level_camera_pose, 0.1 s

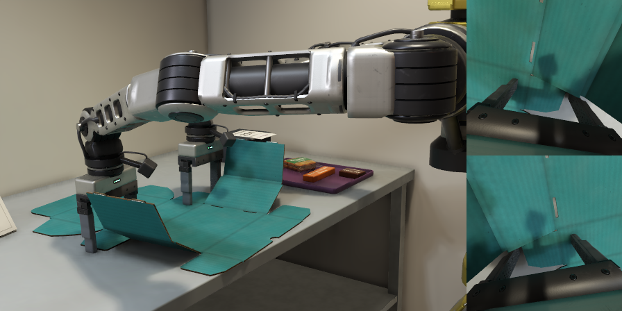R -80 391 1313, -2 100 -3, -51 -4 -86, 100. L -232 392 1064, 2 100 3, -52 3 -86, 100. Base. Camera 406, -1 23 97, 100 3 0
R480598578498600497449496414100 L442598516502600503448503414100 B500500500

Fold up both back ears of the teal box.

R480598578498600496449496414100
